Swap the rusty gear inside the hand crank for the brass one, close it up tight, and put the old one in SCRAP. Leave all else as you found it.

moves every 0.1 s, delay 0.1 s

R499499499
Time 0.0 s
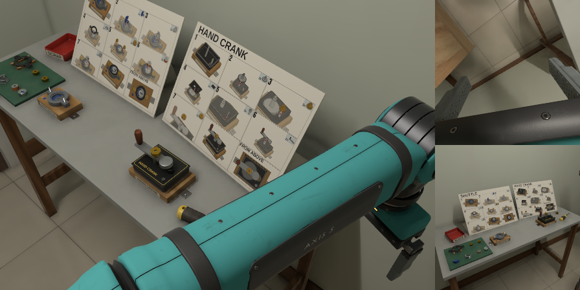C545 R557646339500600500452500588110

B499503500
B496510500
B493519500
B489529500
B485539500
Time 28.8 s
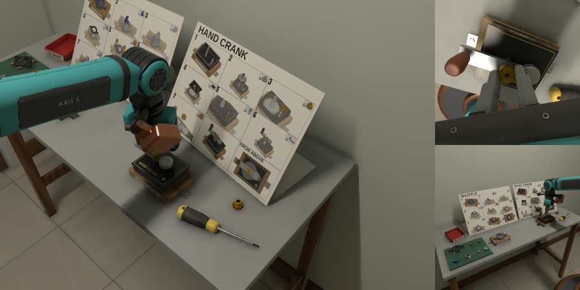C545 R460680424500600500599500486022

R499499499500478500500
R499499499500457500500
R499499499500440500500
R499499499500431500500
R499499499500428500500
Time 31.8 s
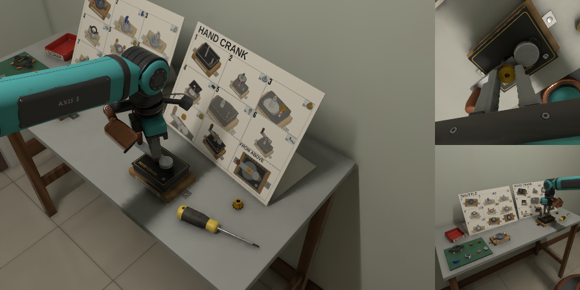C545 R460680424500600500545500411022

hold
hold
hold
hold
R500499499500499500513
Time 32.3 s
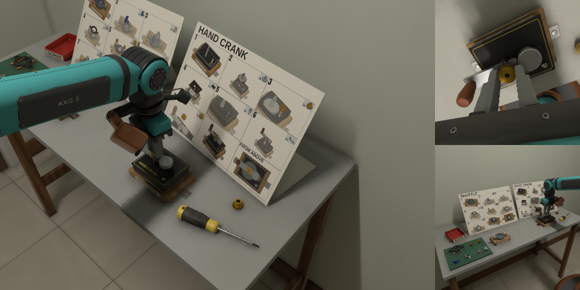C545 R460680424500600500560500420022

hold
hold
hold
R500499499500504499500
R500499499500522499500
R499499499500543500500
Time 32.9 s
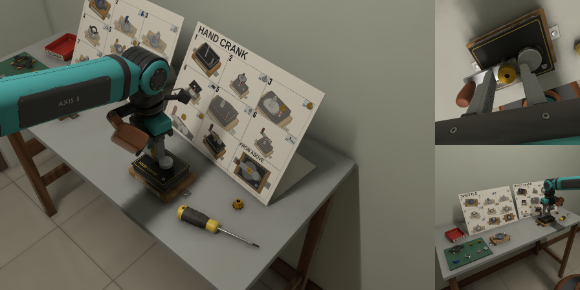C545 R460680424500600500560500420035

R499498499500560500500
R499498499500569500500
R500499499500572500500
R500499499500573500500
R500499499501573500500
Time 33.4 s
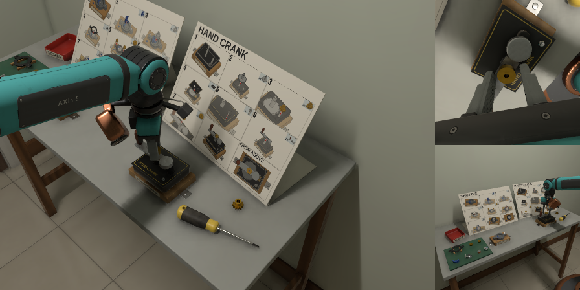C545 R460680424500600499493500400035

R499499499501573500500
R499499499501574500500
R499499499501574500500
R500499499500574500500
R500499499500573499500
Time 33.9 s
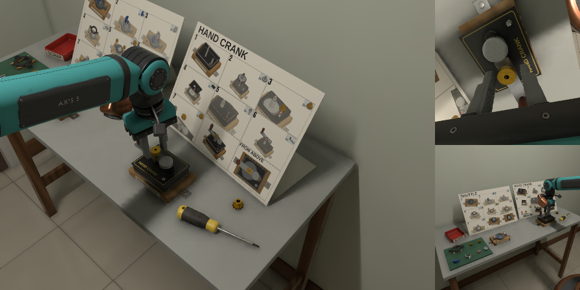C545 R460680424500600500413500450035

R500499499500573499500
R499498499500573499500
R499498499501573499500
R499498499501573500500
R499499499501574500500
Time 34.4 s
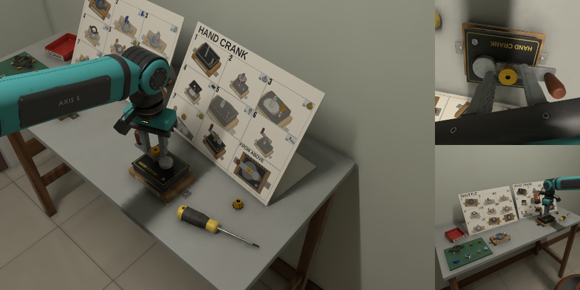C545 R460680424500600499410500544035

R499499499500574500500
R499499500500574499500
R499499500500573499500
R500499500500573499500
R500499499500573500500
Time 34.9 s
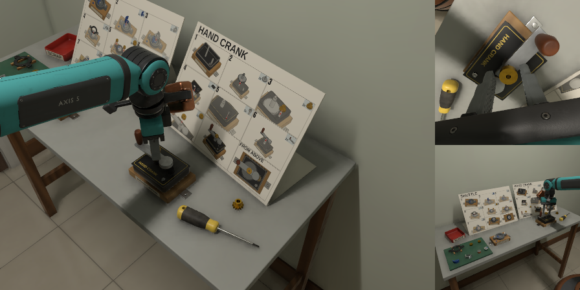C545 R460680424500600500488500599035

R500499499500573500500
R499499499500574500500
R499499499500574500500
R499499499500574500500
R500499499500573500500
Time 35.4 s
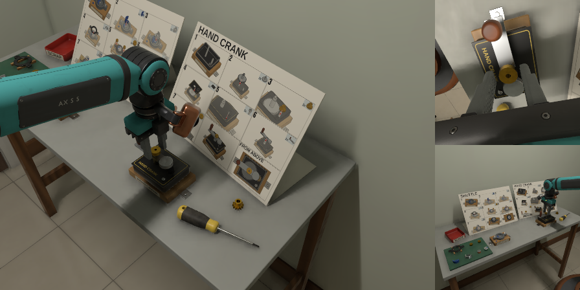C545 R460680424500600500576500566035

R500499499500569500500
R500499499500551500500
R499499499500530500500
hold
R499498500500505500465
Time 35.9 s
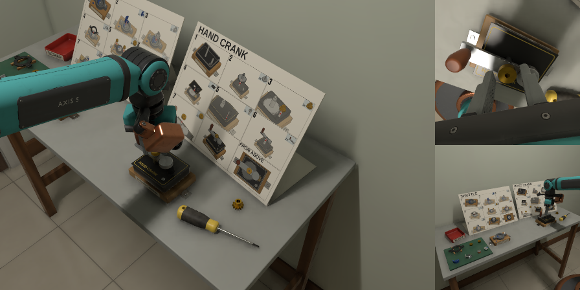C545 R460680424500600500600500491035

hold
hold
hold
R499499499500496500500
R499499499500478500500
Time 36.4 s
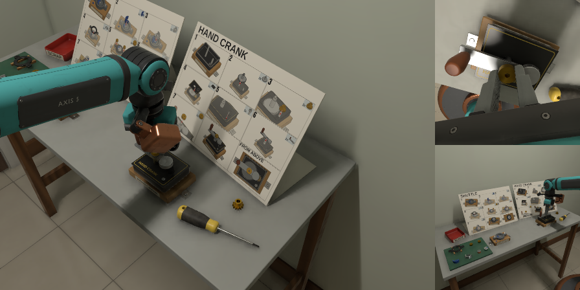C545 R460680424500600500599500486022

R499499499500458500500
R499499499500441500500
R499499499500433500500
R499499499500429500500
R499499499500428500500
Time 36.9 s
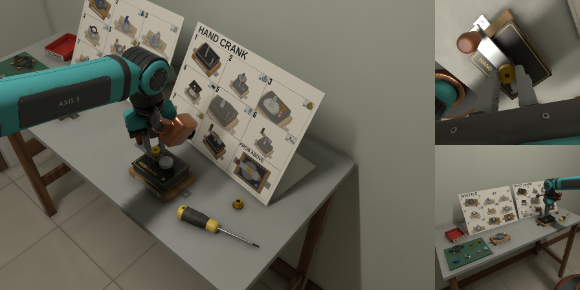C545 R461680424500600500589500545022

R498499499500428500500
R498499499500428500500
R498499499500427500500
R498499499499427500500
R498499498499427500500
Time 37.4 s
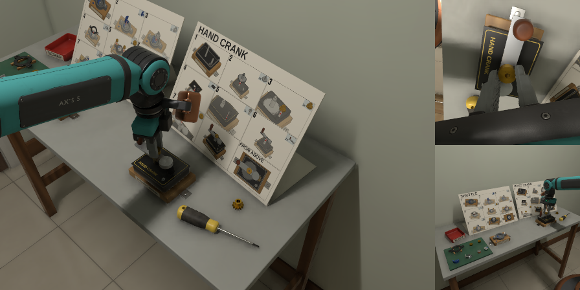C545 R461680424500600500514500599022

R498498498499427500500
R498498498500428501500
R498498498499428501500
R498497497499428501500
R498497497499427501500
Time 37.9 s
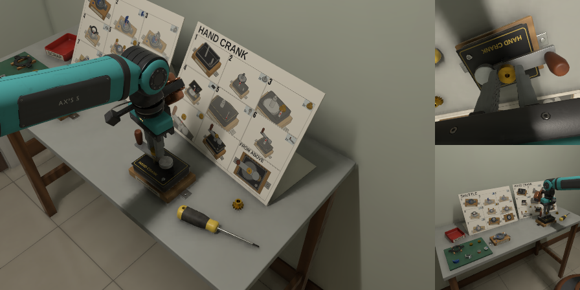C545 R461680425501600500427500568022

R498497497499427500500
R498496497499427500500
R498496497499428500500
R499496497499428500500
R499496497499428500500
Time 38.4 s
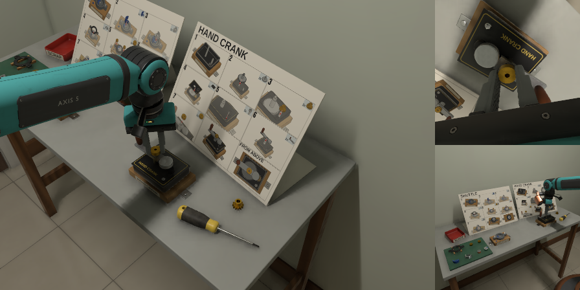C545 R460680425500600501402501479022

R499496497499427500500
R500496497499427500500
R500498497498431500500
R500499498499449500500
hold
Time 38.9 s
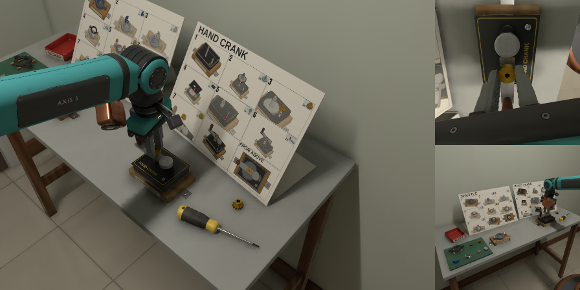C545 R460679425500600501459501409022

hold
hold
hold
hold
R499489498
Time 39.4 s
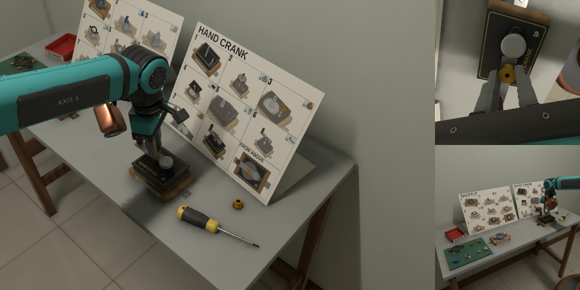C545 R460679424500600500476500403022

R497480497500500499500
R486476492502503498500
R471480487505505497500
R452494487507510496500
R438509491507512497500
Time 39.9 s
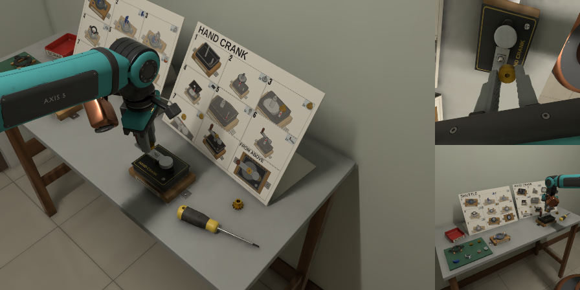C545 R456674422502600503473503404022

R433527504503514499500
R435540516499514502500
R446550523496512504500
R458555525495509505500
R473549519496506504500
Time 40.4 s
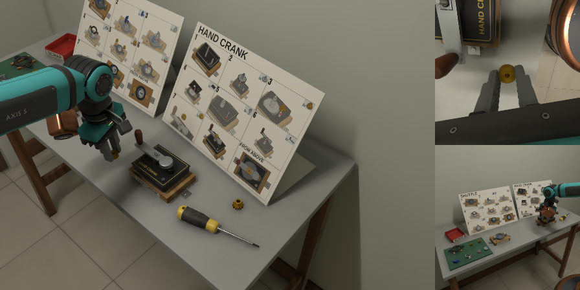C545 R432686426504600503457504410022

R484540511497503503500
R493529505
R497521501
hold
hold
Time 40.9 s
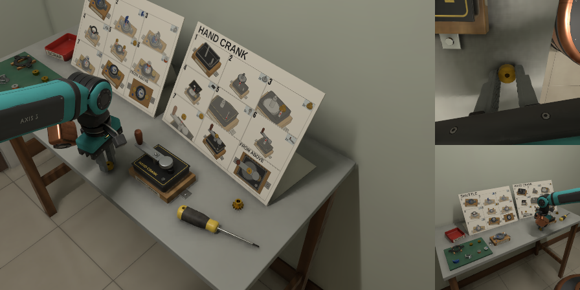C545 R427700430500600500454500411022

hold
R499500499
hold
hold
R499500499500500500513
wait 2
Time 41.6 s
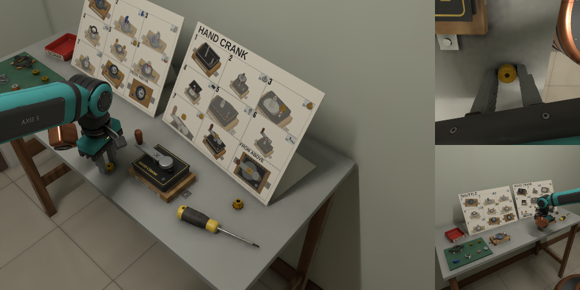C545 R427701430500600500454500411035

R500499499
R500493499
R501482499
R504466495500501500500
R511450488501503500500
R522440480500506500500
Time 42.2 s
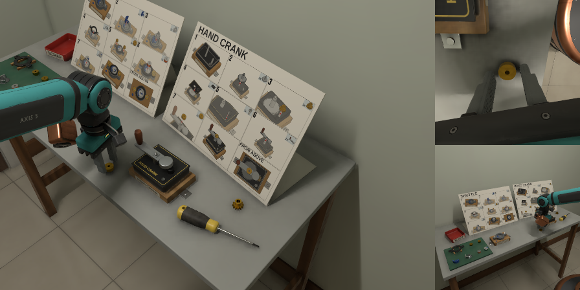C545 R427697429500600500453500412035

R534435475500508500500
R546438478500511500500
R557446488500513500500
R560464500500514500500
R556488512499513499500
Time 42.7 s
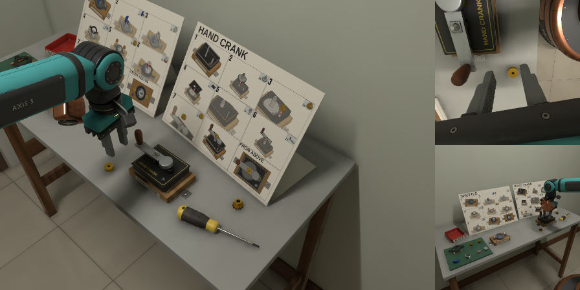C545 R440674422500600501444500417035

R543509516499510499500
R528523513
R514527508500503499500
R506526502
R502524500
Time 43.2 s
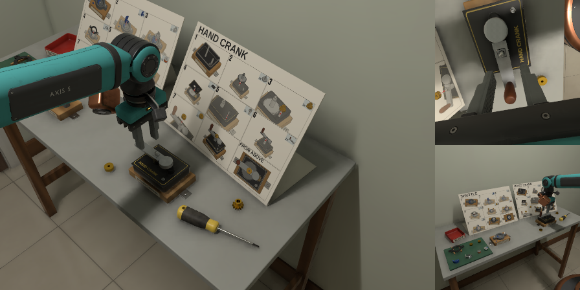C545 R456676427500600500434500425035

R501522500
R500517499
R500510500
hold
R499501499
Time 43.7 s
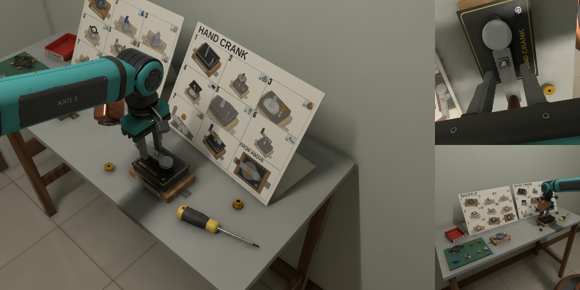C545 R457684427500600500434500425035

hold
hold
hold
R500499499500500500465
hold
hold
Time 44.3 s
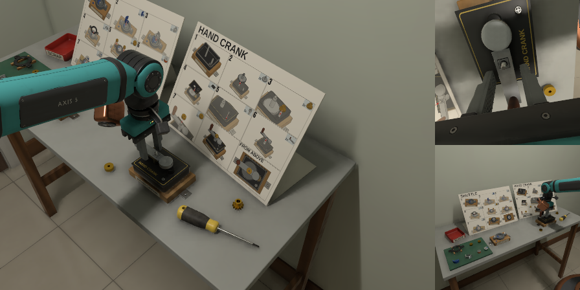C545 R457684427501600500434500425024

hold
R499494499
R499485499
R500475500
R501467501
R508464509
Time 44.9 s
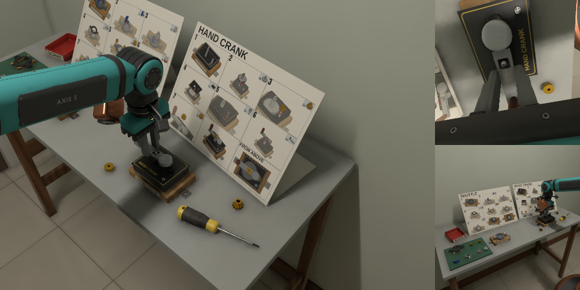C545 R457681427500600500434500425021

R518466521
R527479532
R532499539
R531523537
R526545531
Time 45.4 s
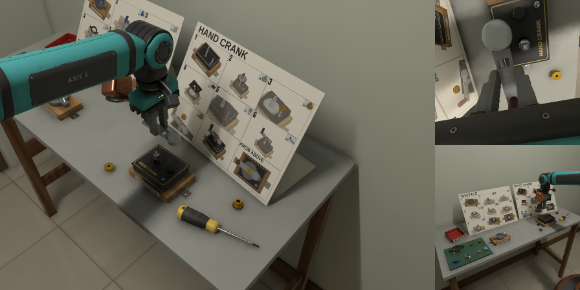C545 R464672436500600500434500425021

R519558522
R512562513
R506555506
R502542502
R500529500
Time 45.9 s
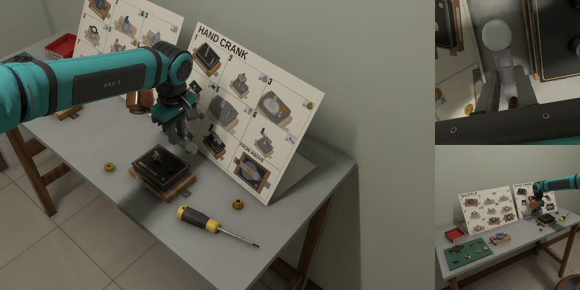C545 R471692445500600499434500425021

R500520499
R500513499
R500507499
hold
hold
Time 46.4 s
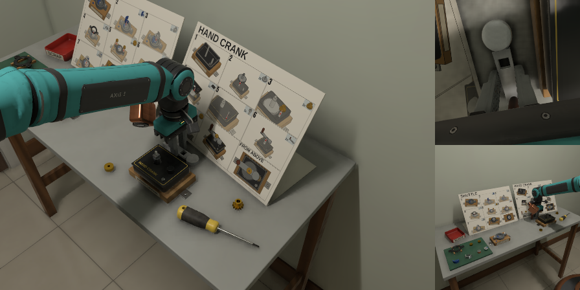C545 R472701445500600500434500425021

hold
hold
R500499499500500500515
hold
hold
hold
